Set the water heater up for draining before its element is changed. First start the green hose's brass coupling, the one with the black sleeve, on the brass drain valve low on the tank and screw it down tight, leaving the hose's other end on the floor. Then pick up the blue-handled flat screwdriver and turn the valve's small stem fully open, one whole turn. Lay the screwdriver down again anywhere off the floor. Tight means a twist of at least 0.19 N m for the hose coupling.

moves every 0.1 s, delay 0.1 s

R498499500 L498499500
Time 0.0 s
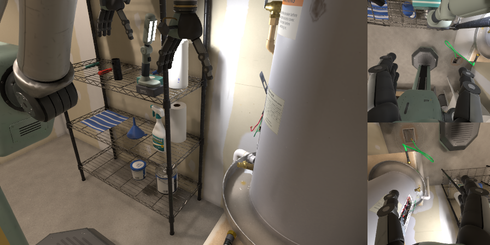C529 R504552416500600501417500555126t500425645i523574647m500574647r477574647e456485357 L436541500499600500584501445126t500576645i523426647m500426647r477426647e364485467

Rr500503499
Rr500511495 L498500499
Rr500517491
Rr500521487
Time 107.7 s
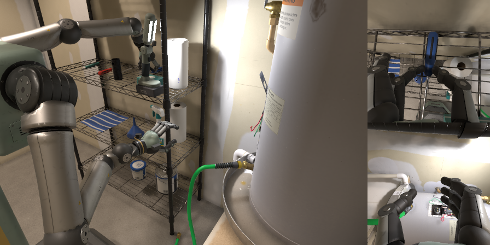C529 R491636465576505565494401514050t500465645i523533646m500533646r477533646e432633343 L456601589518586548583512446013t500516643i523418643m500485646r477418643e383538509

L494482496
R499499500 L496489497
L497495499
hold
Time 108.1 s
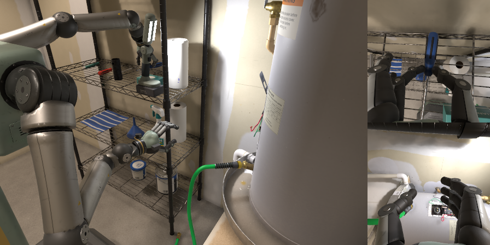C529 R490636465576504565494401514050t500465645i523533646m500533646r477533646e432633343 L455595588518586548583512446012t500516643i523421645m500485646r477421645e380533509

hold
R495497501497497495500t500501500i500499500m500499500r500499500 L491490492503504500500
R492495502494495489500t500503500 L485479484506508500500e457471525
R489493502493494486500t500511498i500495499m500495499r500495499 L482471480508509499500
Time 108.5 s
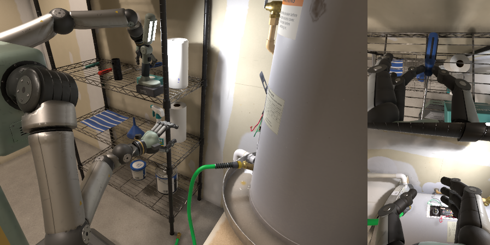C529 R490635466574503567489402517049t500466645i523533646m500533646r477533646e433632343 L453592586520585549581514443012t500516643i523421645m500485646r477421645e376530512

R489493503493494485500t500501500i500499500m500499500r500499500 L482475478509510499500
R490493503493493484500t500508499i500495500m500495500r500495500 L482477475510511499500
R490493503493493483500t500496501i500501501m500501501r500501501e519491495 L480478473511512499500
R490493503493494484500t500497501 L479479471510512499500
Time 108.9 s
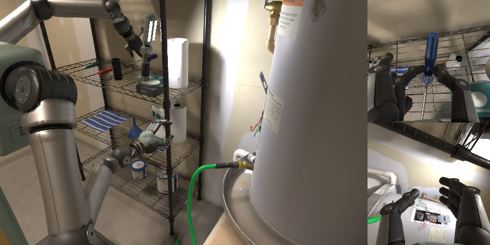C529 R485632467567494574465410525040t500471644i523530646m500529646r477529646e438629340 L446582577529577557572522434012t500516643i523421645m500486646r477421645e355517520

R490493504493494484500r500502500 L478480469509511500500
R489493504493494483500i500501500m500501500 L477482467508511501500
R489493503494494483500 L477484465506510502500
R489493503494494483500 L477487464504509502500
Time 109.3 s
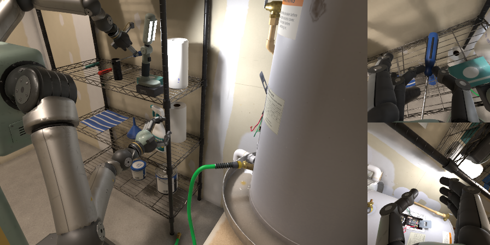C529 R481629469558487581442424529045t500468645i523531647m500531647r477531647e445626338 L437574564539569561560531426012t500516643i523421645m500486646r477421645e338509521

R489493504494495483500 L478490463502508503500
R488493504494495482500 L478494462500507505500e482485490
R488494504494495482500 L478499463498506506500t500476488i500501500m500541472r500501500e487484487
R488494504494495482500 L479504462497504507500
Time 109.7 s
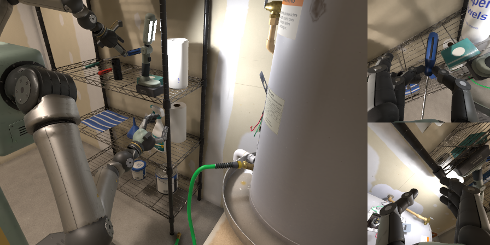C529 R476627471547481586422445530045t500468645i523531647m500531647r477531646e450622337 L427570548542569558549536421012t500516643i523421645m500486646r477421645e327503518

R486494505495496482500 L480508462495503508500
R485495505495496483500 L481512464494502509500
R484497506495496483500 L482516465493501509500e505490491
R482497506495496482500 L483520465492500510500e510490490
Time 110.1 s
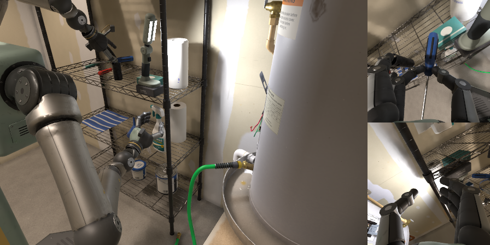C529 R470625474536478591409470529045t500468645i523531647m500531647r477531646e455620337 L419574532536578551541536416012t500516643i523422645m500486646r477422645e325499515

R481498506495496482500 L485522468492499510500e514493492
R480499506495496482500 L487526470491499510500e516492489
R479500507496496482500 L488529471491498510500e519494490
R477501507496495482500 L488530472492498511500e523501496
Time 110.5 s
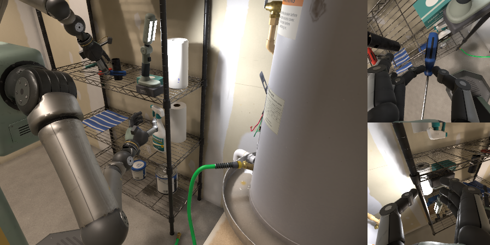C529 R462624477524477594403498525045t500468645i523531647m500531647r477531646e459618338 L413585518523588541538531413012t500516643i523422645m500486646r477422645e329495510

R476502507495495482500 L490531474492498511500e526507501
R474504507495495482500 L492533476492497510500e528510503
R473505507496495482500 L493535478493497510500e530513504
R472507506497495482500 L494537479493497510500e533517504
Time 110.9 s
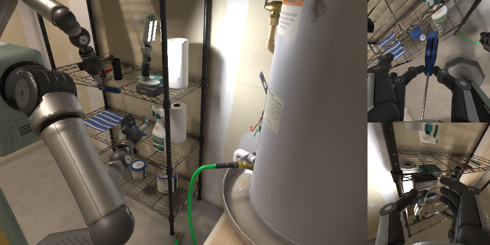C529 R451626480512479597405525517045t500468645i523531647m500531647r477531646e462618340 L408599507507595532537527411012t500516643i523422645m500486646r477422645e340496509

R471508505497494482500 L496538481493497510500e535520503
R470509504496493482500 L499539483494496511500
R471510504497493482500 L503540486495495511500m500541471
R471512503497493482500 L508536488496496510500
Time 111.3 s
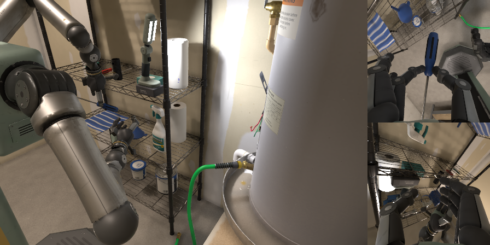C529 R438630483498483598414551507045t500468645i523531647m500531647r477531646e464619343 L407617499490597523537525411012t500516643i523422645m500486646r477422645e356505510

R471512502498493482500 L510529492498497507500
R471513500498493482500 L509521494500498505500
R472514499498493483500 L507513495501500503500
R478512498498494487500 L505507496
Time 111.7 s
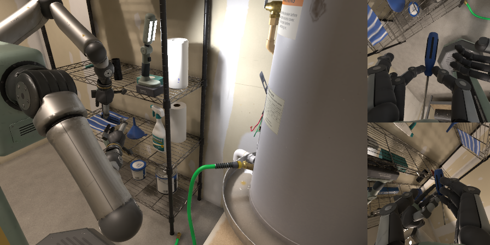C529 R426636484484488598430572497045t500468645i523531647m500531647r477531646e466619346 L411629496478596520538527412012t500516643i523422645m500486646r477422645e371515507

R489505499499497493500 L501502498500500500500
L499500500
R499499500
hold
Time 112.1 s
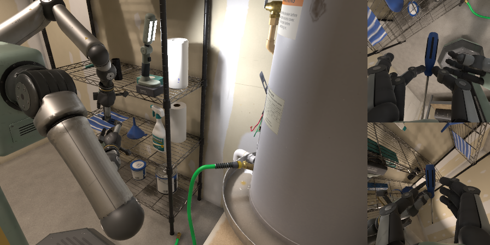C529 R422639483479491597437578494045t500468645i523531647m500531647r477531646e466620347 L412630495478595520538528412012t500516643i523422645m500486646r477422645e374517506

hold
hold
L499499500
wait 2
L499499500
hold
R499500501t500502500i500498500m500498500r500498500
R496500507t500501500i500499500m500499500r500499500 Lt500477489m500542470
R494501515499500501500t500509498i500495499m500495499r500496499
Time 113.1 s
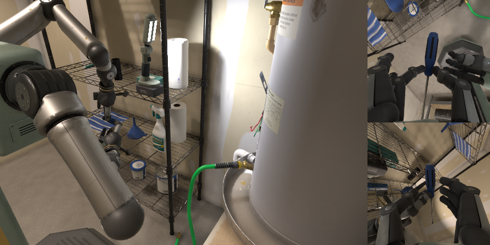C529 R422639484479491597437578494044t500468645i523531647m500530647r477531646e466620347 L413630495478595520538528412012t500516643i523422645m500486646r477422645e374517506

R493501518499500502500t500502500i500498500m500498500r500499500
R493500519t500503500i500498500m500498500r500499500
R494500517499500501500t500512497i500493499m500493499r500493499
R494499516t500499500i500499500m500499500r500498500
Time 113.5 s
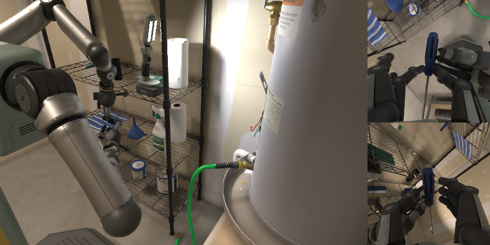C529 R420639492480492598436576493037t500472645i523528647m500528647r477529646e464625352 L413630495478595520538528412012t500516643i523422645m500486646r477422645e374517506

R495499514
R496498511
R497499506
hold
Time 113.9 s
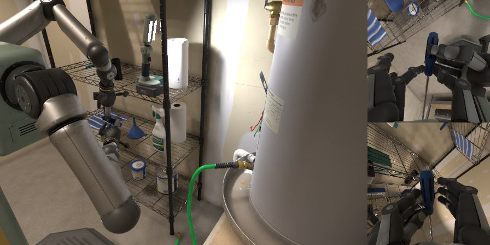C529 R418639497480492598435576492036t500472644i523527646m500526646r477526646e462628357 L413630495478595520538528412012t500516643i523422645m500486646r477422645e374517506

hold
R499499499
Rt500501500i500499500m500499500r500499500
R500498500t500504500i500495500m500495500r500496500
hold
R500498500t500504500i500495500m500495500r500496500
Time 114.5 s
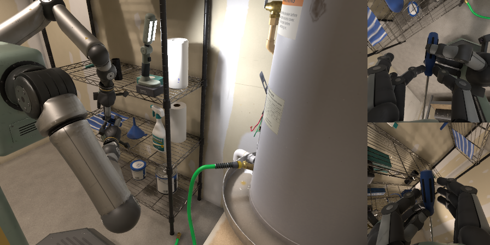C529 R419639497479492598435576492033t500473644i523524646m500524646r477525646e462629358 L413630495478595520538528412012t500516643i523422645m500486646r477422645e374517506

Rt500504500i500495500m500495500r500496500
Rt500504500i500495500m500495500r500496500
Rt500504500i500495500m500495500r500496500
Rt500504500i500495500m500495500r500496500
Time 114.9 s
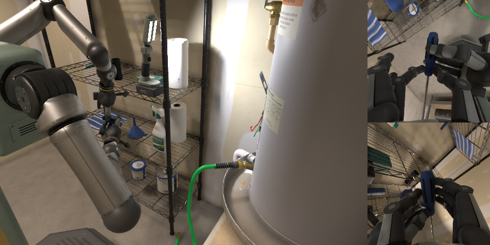C529 R419639498479492598435576492024t500478644i523519647m500519647r477520646e462628358 L413630495478595520538528412012t500516643i523422645m500486646r477422645e374517506

Rt500504500i500495500m500501500r500496500
Rt500499500i500499500m500499500r500501500
Rt500511496i500495497m500493497r500495498
Rt500522490i500489495m500487495r500489496
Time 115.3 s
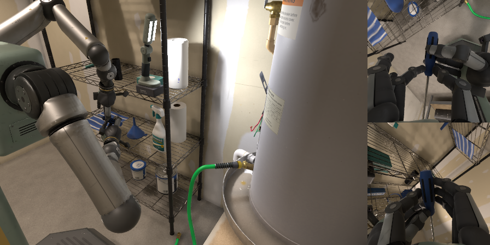C529 R419639497479492598435576492022t500478645i523517647m500518647r477519646e462628358 L413630495478595520538528412012t500516643i523422645m500486646r477422645e374517506

Rt500530485i500484493m500483493r500484494
Rt500528486m500484494
Ri500484494m500483494
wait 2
Lt500488495m500524487
Lt500500499m500501500
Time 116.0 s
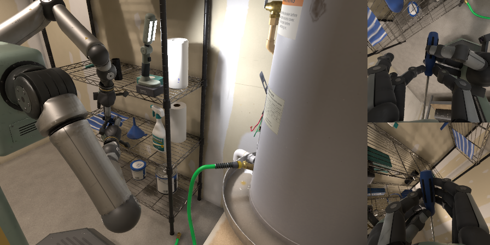C529 R419639498479492598435576492018t500481644i523516646m500517646r477518646e462628358 L413630495478595520538528412012t500516643i523422645m500486646r477422645e374517506

Lt500501500m500499500
hold
Lt500501500m500499500
Lm500499500
Lt500505500i500498499m500495500r500498499
Lt500511501i500488494m500490500r500488494
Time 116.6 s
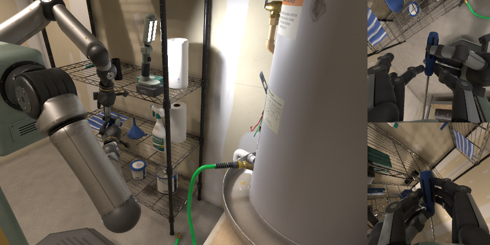C529 R419639498480492598435576492018t500481644i523516646m500517646r477518646e462628358 L413630495478595520538528412018t500519644i523422645m500484646r477422645e374517506

Lt500517501i500486492m500487500r500486492
Lt500515501i500486492m500486500r500486492
Li500487491m500489500r500487491
Li500489492r500489492
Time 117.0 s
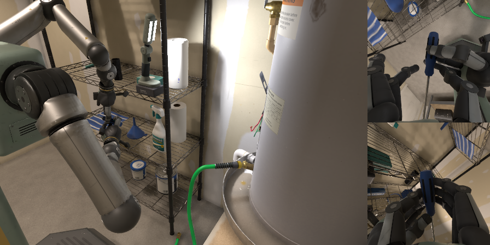C529 R419639497479492598435576492018t500481644i523516646m500517646r477518646e462628358 L413630495478595520538528412046t500534645i523408637m500470646r477408637e374517506

Li500492494m500496500r500492494
hold
Li500498498r500498498
hold
Li500498498r500498498
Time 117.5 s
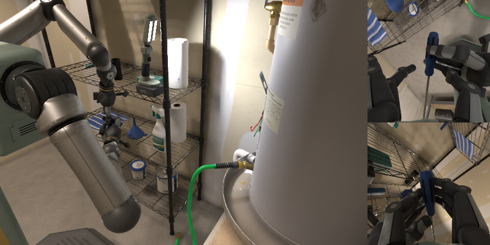C529 R419639497479492598435576492018t500481644i523516646m500517646r477518646e462628358 L413630495478595520538528412054t500537645i523399630m500465646r477399630e374517506

hold
L501491498
L504477495
L502466493
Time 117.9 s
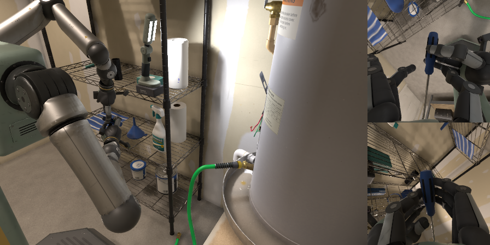C529 R419639498479492598435576492018t500481644i523516646m500517646r477518646e462628358 L413627495478595520538528412054t500537645i523399631m500465646r477399631e374516506

L496463494e488470484
L487464497e481466484
L479468501
L473473503500500500500
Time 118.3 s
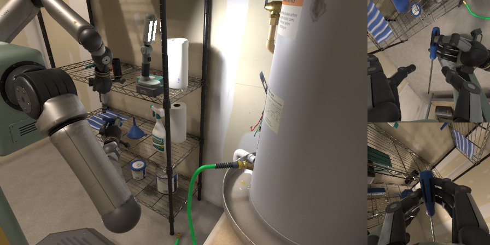C529 R419639497479492598435576492018t500481644i523516646m500517646r477518646e462628358 L411612493478595521538528412054t500537645i523399631m500465646r477399631e368504500

L470475505
L476481503
L487491501
hold
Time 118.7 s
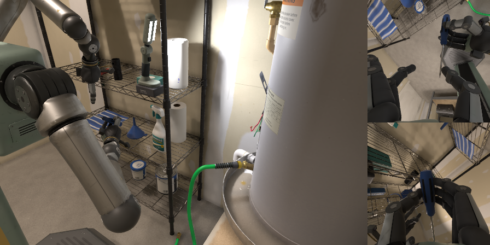C529 R419639498479492598435576492018t500481644i523516646m500517646r477518646e462628358 L400603494478595520538528412055t500537645i523399631m500465646r477399631e355497502

hold
hold
L499499499
R501499497 L497497499
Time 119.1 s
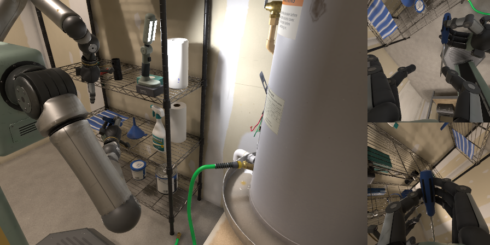C529 R419639498479492598435576492018t500481644i523516646m500517646r477518646e462628358 L400603494478595520538528412055t500537645i523399631m500465646r477399631e355497502

R517501487498503504500 L487489501
R534502477496505508500 L475480503e472483495
R542500472495505510500 L469476504e464476488
R544498472494505512500 L470477503e465481490
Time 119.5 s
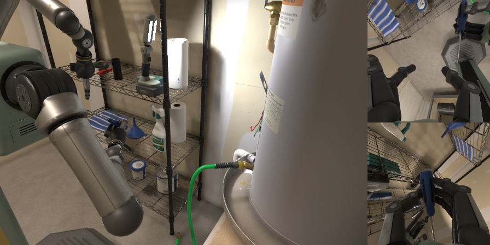C529 R429640491485495599429570492018t500481644i523516646m500517646r477518646e465624352 L394597495478595520538528412055t500537645i523399631m500465646r477399631e348493502

R544497475494505513500 L482486502
R546495478493505514500 L493495502500500501500
R547494482493504515500
R546492486493504516500
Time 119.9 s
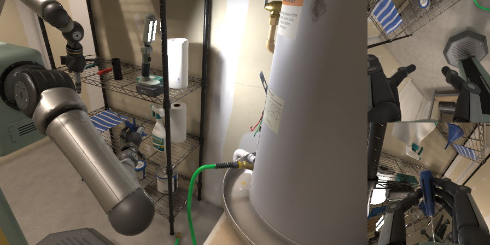C529 R449638480492503600416554491018t500481644i523516646m500517646r477518646e474608342 L388593496478595520538528412055t500537645i523399631m500465646r477399631e338488499

R545491489492504516500
R542491493492505516500 L498499499
R541491496493506516500
R541491499494507516500
